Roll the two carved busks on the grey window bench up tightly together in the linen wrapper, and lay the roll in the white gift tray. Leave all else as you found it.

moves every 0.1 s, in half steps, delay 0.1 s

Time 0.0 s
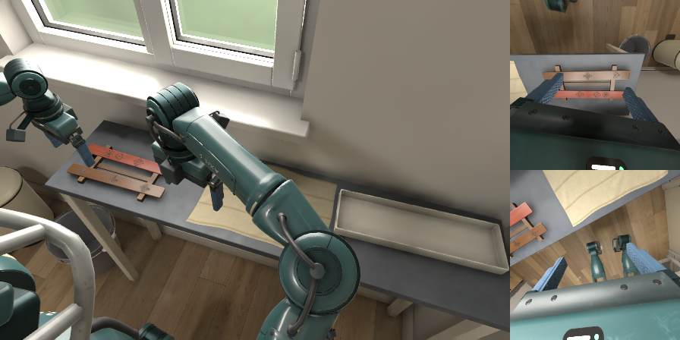C551 R469635342500600500585500447110e518591287 L388651382501600499414501552110e331600333

hold
B501498502
B502493508
B505486516
B507480523
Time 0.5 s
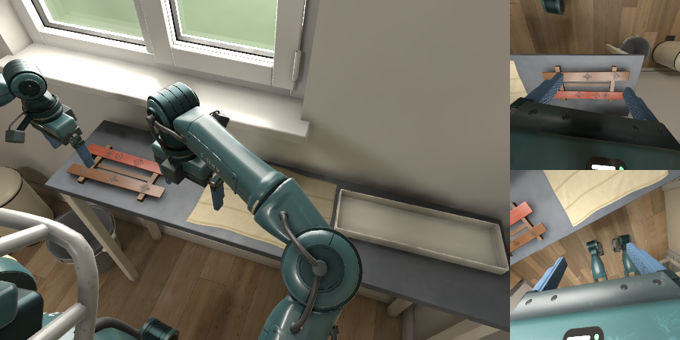C551 R470635343500600500586500449110e519591287 L387651381501600499414501550110e331600332

B510474528
B511470532
B512468536
B512468537
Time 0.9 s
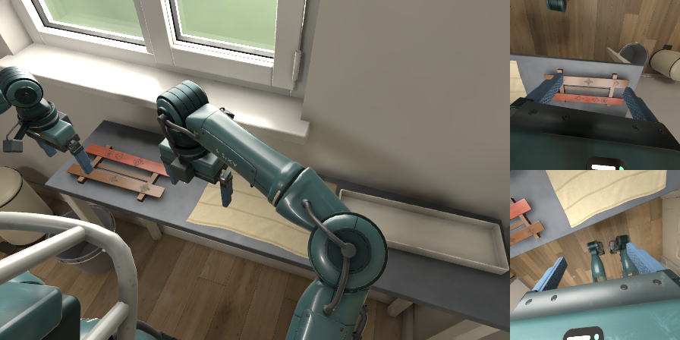C551 R474635344500600500591500458110e529591295 L388651374501600500409501541110e338600318

B512468536
B511470533
B510474529
B508479524
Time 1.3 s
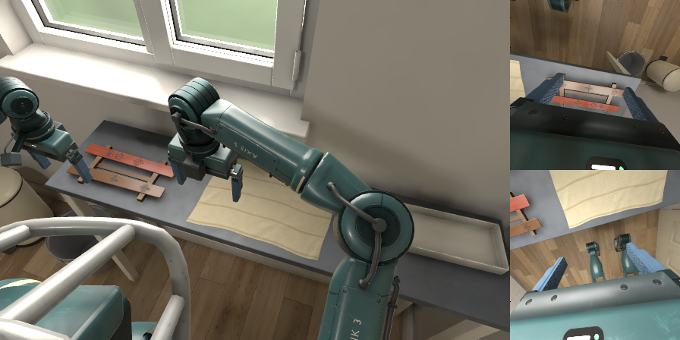C551 R477634345500600500594500467110e535591301 L389651367501600500405501532110e343600308

B506485518
B503491510
hold
hold
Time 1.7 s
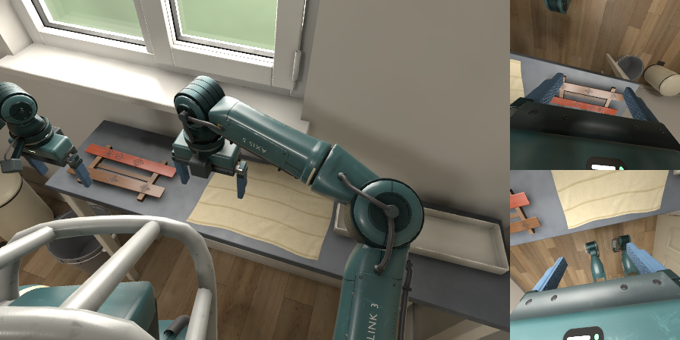C551 R479635347500600500596500471110e540591305 L389651364501600500404501528110e347600302

hold
hold
hold
E495500
E474500
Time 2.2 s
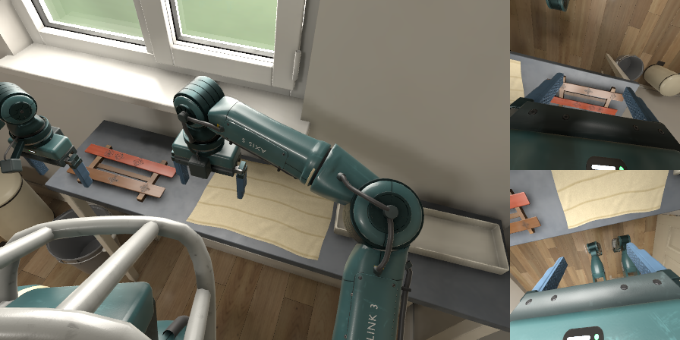C551 R479635346500600500596500471110e540591305 L389651364501600500404501528110e347600302

E447500
E426499
E427499
E449500
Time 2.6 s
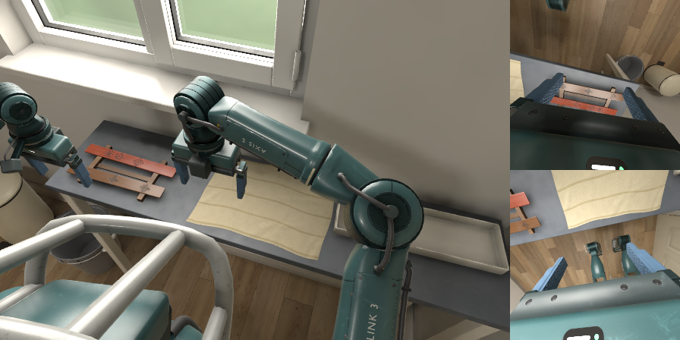C551 R479635346500600500596500471110e540591305 L389651364501600500404501528110e347600302

hold
hold
hold
hold
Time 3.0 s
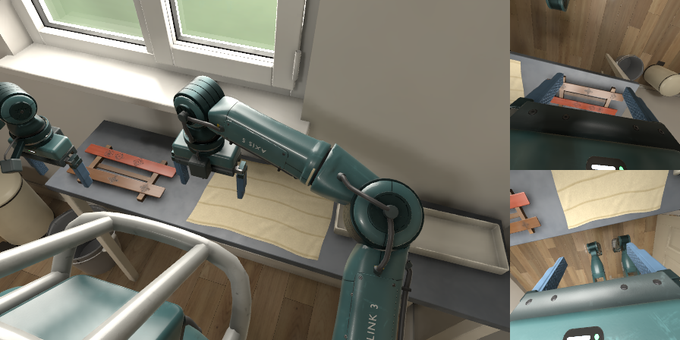C551 R479635346500600500596500471110e540591305 L389651364501600500404501528110e347600302

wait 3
L498500501
L494500500
L486502502501502498500
L480502502501504498500e491510490
L473504502501506498500e490510486
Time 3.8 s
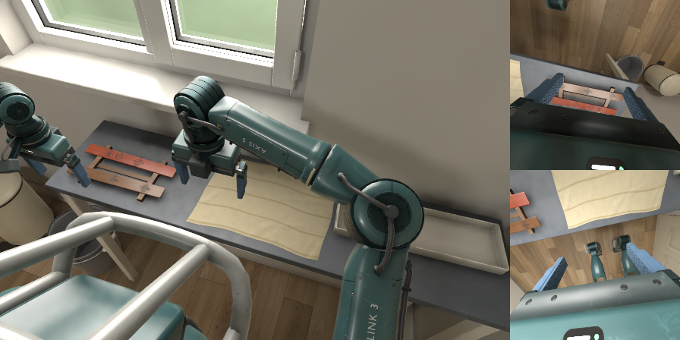C551 R479635346500600500596500471110e540591305 L388651364501600500404501528110e346601301

L468506503503508497500e487518485
L464510505503508495500e485528486
L463514503500510494500e485532486
L463518503500514494500e486534488
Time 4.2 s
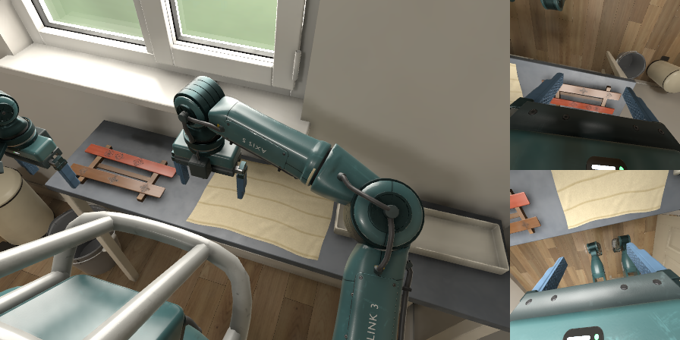C551 R479635346500600500596500471110e540591305 L381653365505600502406504534110e344606298

L466522504502518493500e486538488
L470528505502520493500e487544491
L475534507502524493500e491546498
L482536510502528491500e495548506
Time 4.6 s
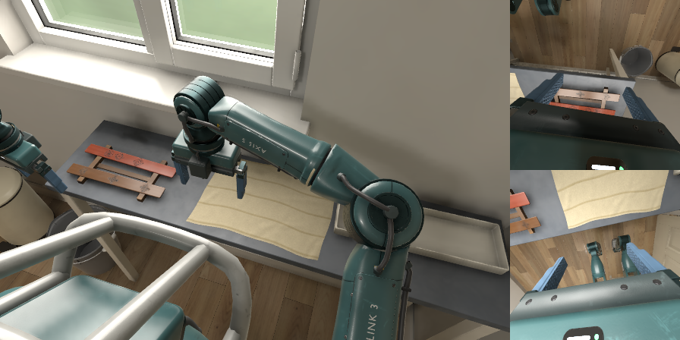C551 R479634346500600500596500471110e540591305 L373658365511599502412509546110e340615295

L491538511502530491500e495554510
L500540515502534493500e503554516
L513538521505538494500e506550525
Re500500500 L521538523503540495500e514546531
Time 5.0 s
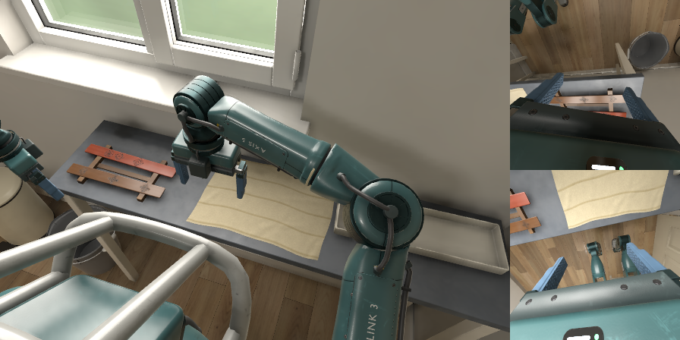C551 R479634346500600500596500471110e540591305 L371666368518598500426513566110e340626297

L529530527503542497500e518540539
L534524531506546498500e521530542
L541520532506546498500e523520541
L543512531507546502500e526514544
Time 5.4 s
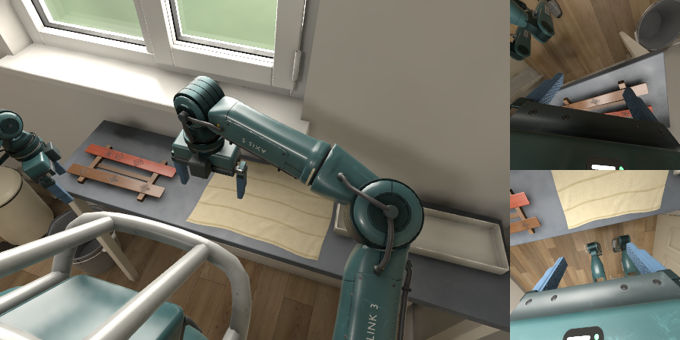C551 R479635346500600500596500471110e540591305 L378674374520598497452513587110e344635306

L541504534507546504500e531512547
L541498534508544506500e530504543
L541494532507542508500e529492541
L536488531507540508500e528488538
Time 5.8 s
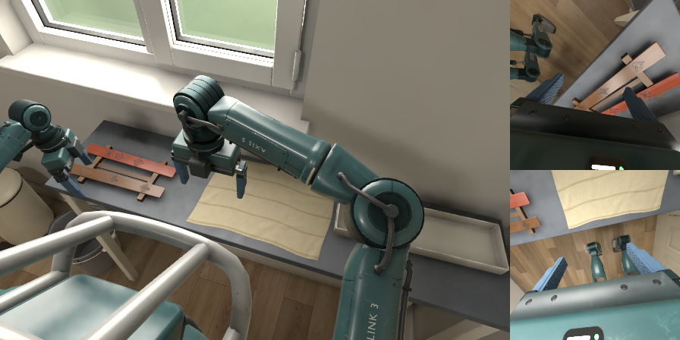C551 R479634346500600500596500471110e540591305 L387675381516599495485507599110e350637316

L531482528507538508500e530488537
L528482525507534510500e526486530
L523482522507528510500e523482527
L518482520507522508500e519484521
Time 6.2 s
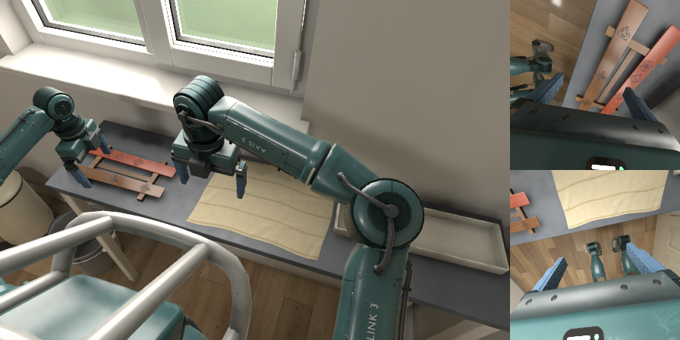C551 R479635346500600500596500471110e540591305 L395671388507600497517502598110e358633326

L515484514504518507500e515484516
L510486512504516507500
L507490508504510505500
L506496505501504502500
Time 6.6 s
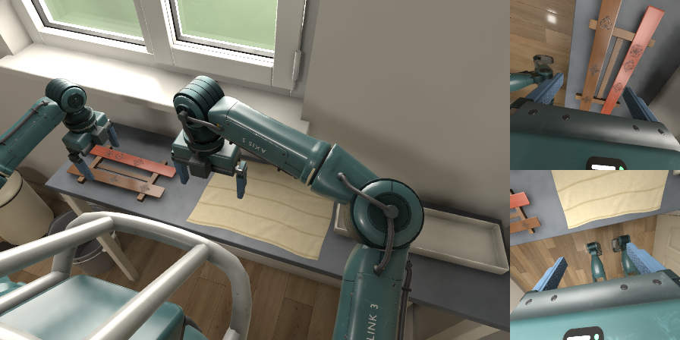C551 R479634346500600500596500471110e540591305 L398667392501600500531500595110e361631329

hold
L500500500
hold
hold
R548518500500526500488 L505506511500500500489
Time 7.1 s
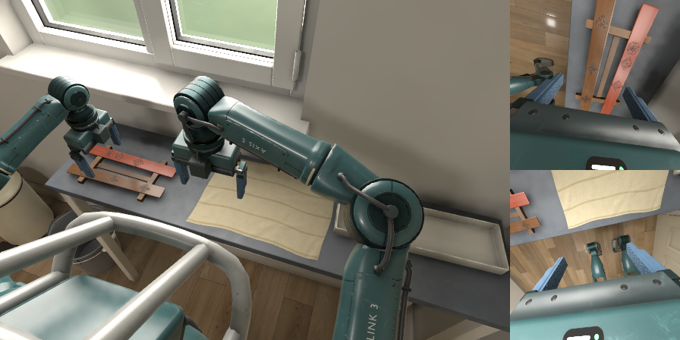C551 R479635346500600500596500471110e540591305 L398667392500600500531500595110e361631329

R596534501500554500475 L509512522500502500477
R618542503500564500500 L514516527
R613540500500562500477 L512516528501500502477
R611540500500562500500e579512458 L510516526
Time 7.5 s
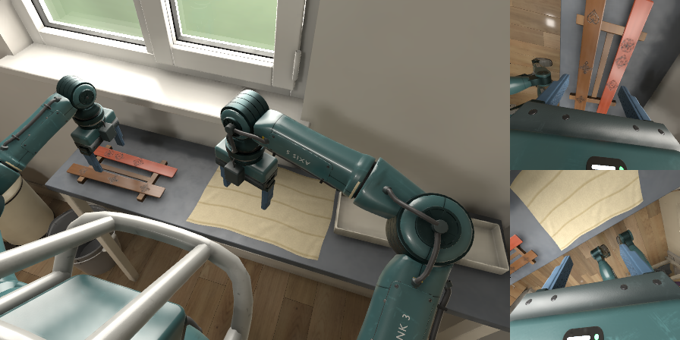C551 R502643346500600500574500433078e559594299 L401670397500600500532500595082e366632333

R613540500500562500483 L512514526500500500483
R613538500500562500500 L512514526
R611540502500562500484 L512516528502500499488
R611540502500562500500 L510516528
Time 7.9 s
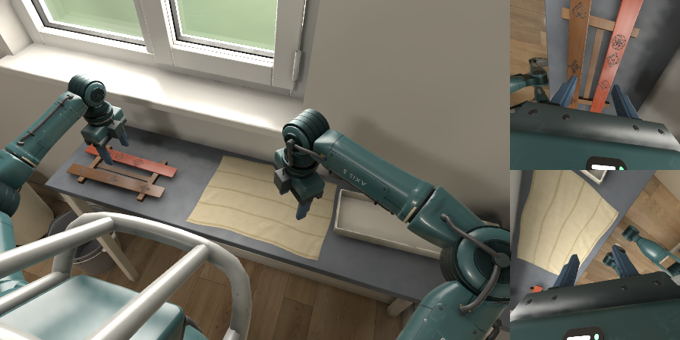C551 R527652347499600500534500406052e574599289 L403674403500600500532500595056e371633336

R613540500499562498484e548518457 L510514526
R613540500499562498500e542518458 L511512522500502500500
R609538501500560500489e537520462 L507510517
R592534500500552500500 L503506510
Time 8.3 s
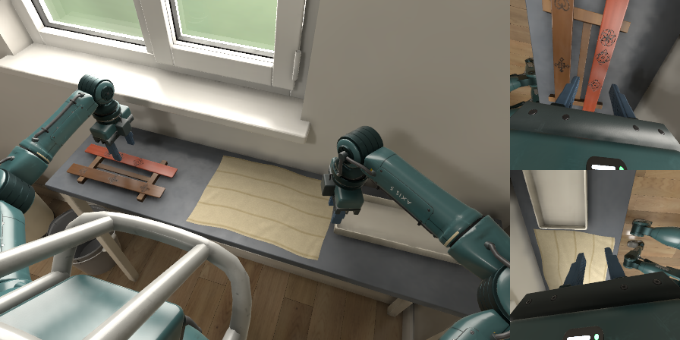C551 R551661346500600500487500401028e584603279 L405677408500600500533500594056e376633339

R569524500500540500500
R538512501500522500500
R513504500
hold
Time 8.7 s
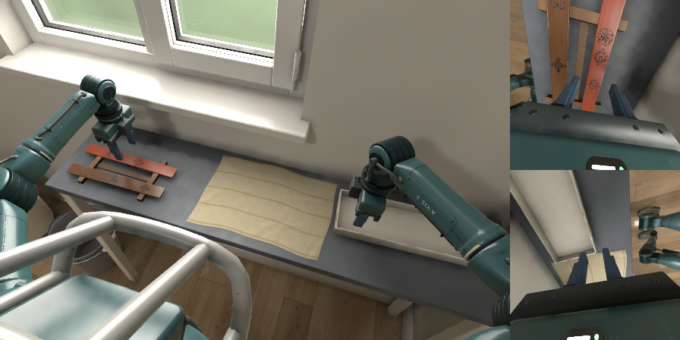C551 R561665346499600500468499405028e587606277 L406677408500600500533500594056e377633340

hold
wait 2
R498498501
hold
hold
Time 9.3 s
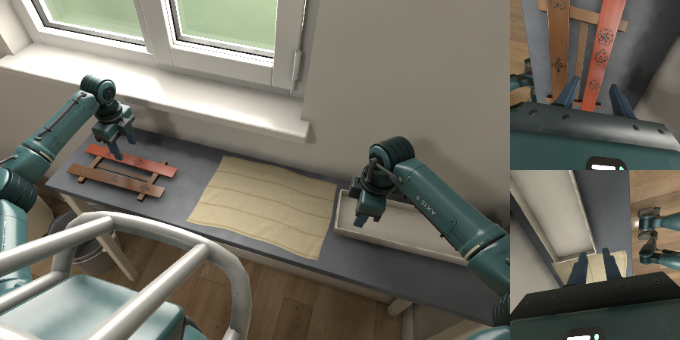C551 R561665346500600500468500405028e587606276 L405677408500600500533500594056e377633340

hold
L498532501500500500497
L496562501
L496558501
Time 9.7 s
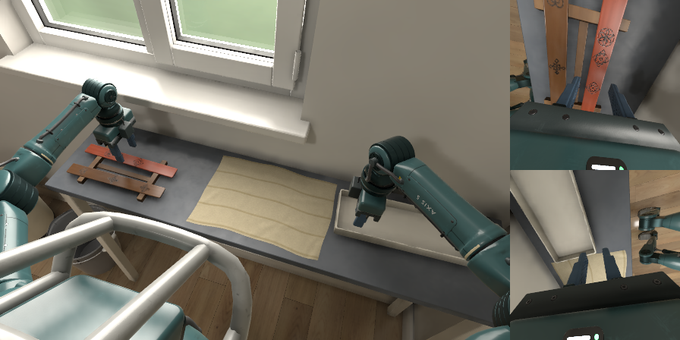C551 R561664346500600500468500405028e587606277 L405682408500600500533500594053e377634339

L500536500
R500500500 L500516500
hold
hold
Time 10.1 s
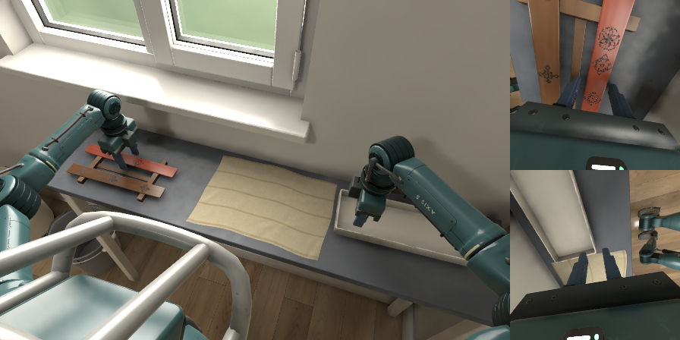C551 R561664347500600500468500405028e587606277 L405689408500600500533500594053e376638339

L500500500500500500474
hold
hold
hold
hold
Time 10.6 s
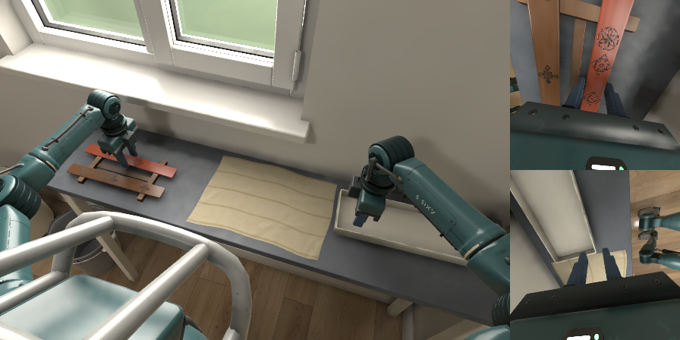C551 R561664347500600500468500405028e587606277 L405689408500600500533500594035e376638339

hold
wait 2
L495480485e481486491
L490464465500498500500
L485470450500496500500
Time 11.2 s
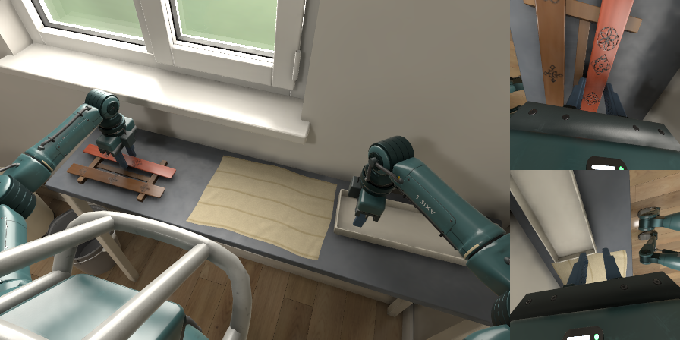C551 R561665347500600500468499405028e587606277 L404685405500600500532500595034e372636337

L482490441
L481506437498498501500
L482512441
L488518460499498498500
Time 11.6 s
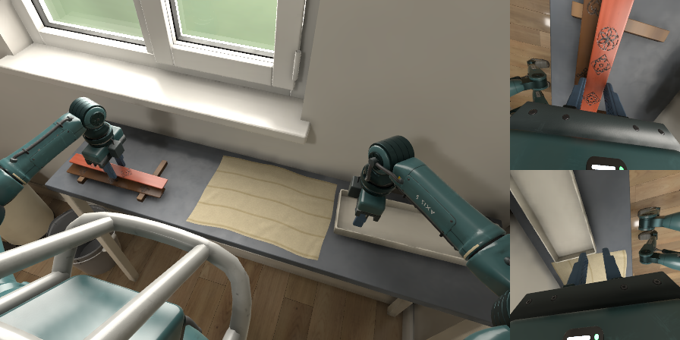C551 R561664347500600500468500405028e587606277 L400684392499600500531500595034e360636328

L494520481499498498513
L498514494
hold
hold
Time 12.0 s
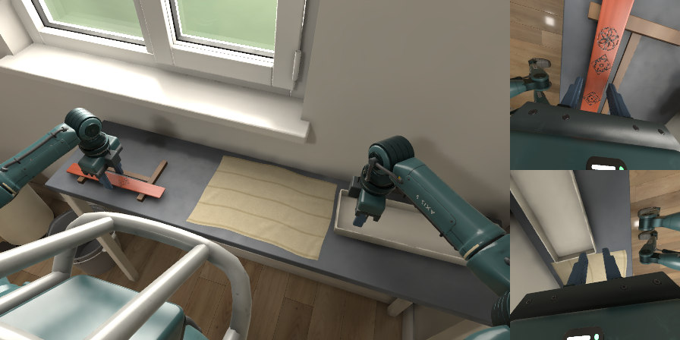C551 R561664347500600500468500405028e587606277 L399687389500600500530500595047e358637326

hold
L500506500
L500512500500500500479
hold
hold
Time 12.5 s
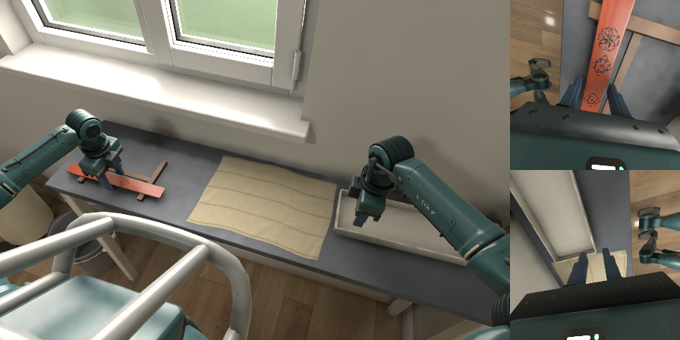C551 R561664347500600500468500405028e587606277 L399689389500600500530500595045e358637326

L500500500
hold
hold
L532474495
L567452488
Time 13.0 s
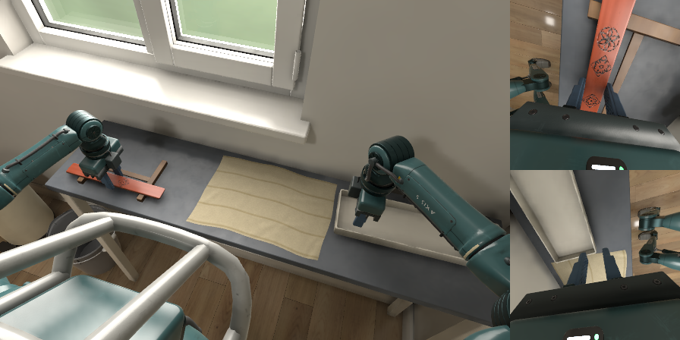C551 R561664347500600500468500405028e587606277 L399689389500600500530500595034e358637326

L589462484
L599484481e542496536
L605496481500502500500
L607498481
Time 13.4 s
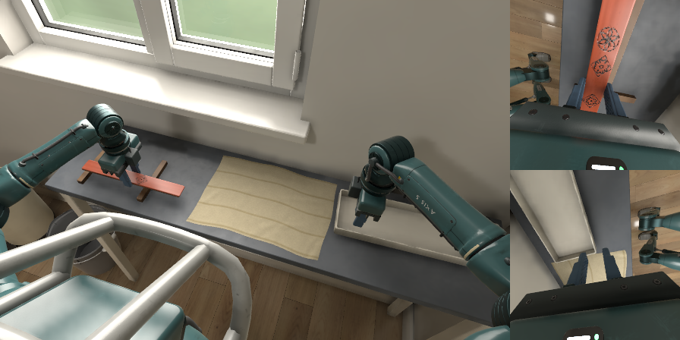C551 R561664347500600500468500405028e587606277 L417682386500600500530500595034e365636332

L604500479
L605500481
L605502481
L605502481
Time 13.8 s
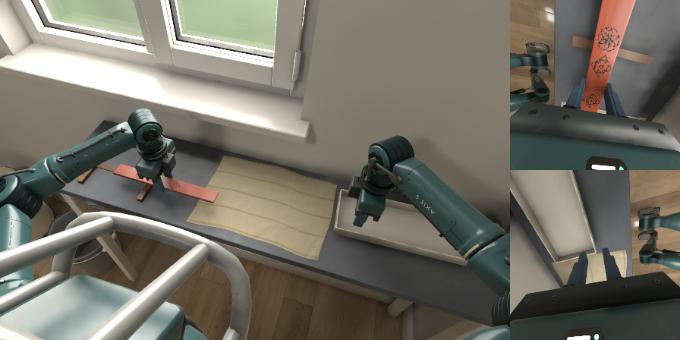C551 R561664347500600500468500405028e587606277 L441682382500600500531500595034e379638340

L603500482500502500500e577496527
L603500482
L605500481
L605500481
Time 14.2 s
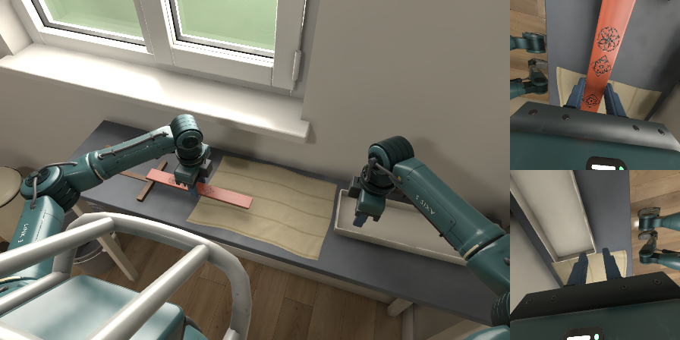C551 R561664347500600500468500405028e587606277 L464682378499600500531500595034e397638346

L605500481
L605502481
L605506481
L599512481
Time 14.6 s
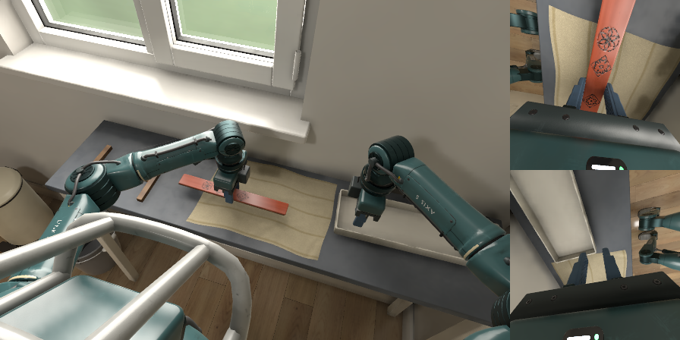C551 R561664347500600500468500405028e587606277 L488682373499600500531500595034e418638348

L575526486
L550534491501502498500
L522524498
L506508500
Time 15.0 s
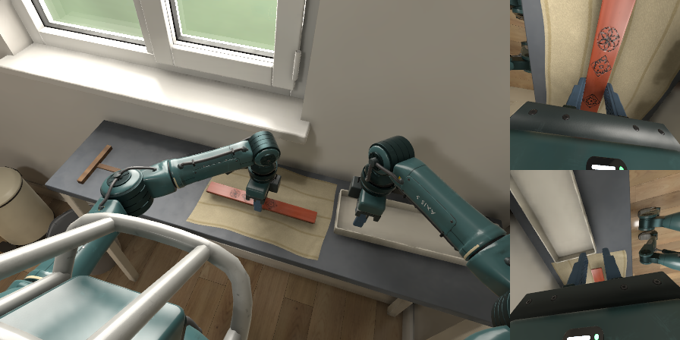C551 R561664347500600500468500405028e587606277 L505688370500600500532500595034e435640345

L500500500500500500500
hold
L500500500
L500506500e498496501
L500514500
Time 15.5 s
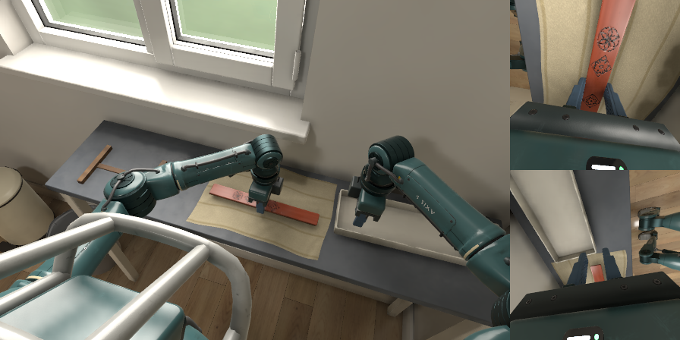C551 R561664347500600500468500405028e587606277 L506689370500600500532500595034e435640345

L500512500
L500510500500500500511
hold
hold
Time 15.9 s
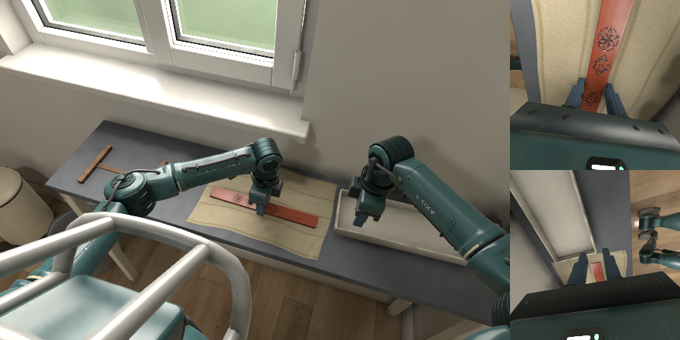C551 R561664347500600500468500405028e587606277 L506691370500600500532500595046e435641345

hold
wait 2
R467518493 L484470494
R431534487 L467444487
R419538487 L444456479
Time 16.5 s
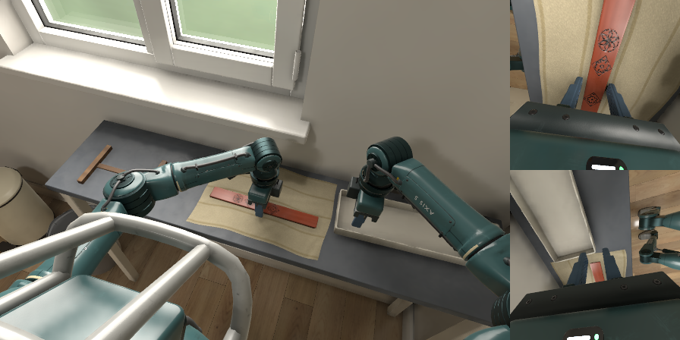C551 R558666346500600500468499405028e587606277 L504689369500600500532500595045e433640345

R421538486e483498526 L427486474500500500491
R421540486 L420500470498500501500
R421540486 L417504468498500501486
R423542485 L418508470
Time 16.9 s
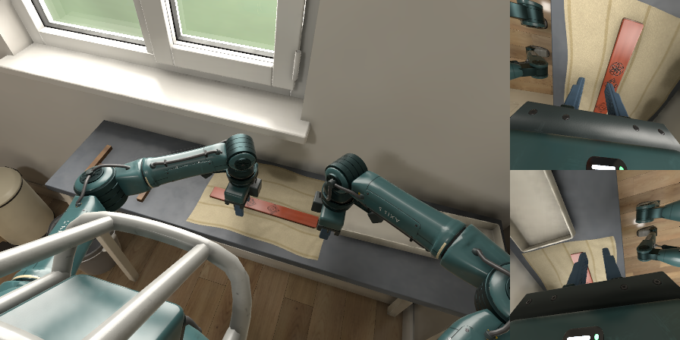C551 R540675343500600500468500405028e583606283 L490683364500600501532499595036e417640348

R430544488 L422512471
R452548491 L444524479
R474544495 L469536488e469512493
R489528499 L488526493
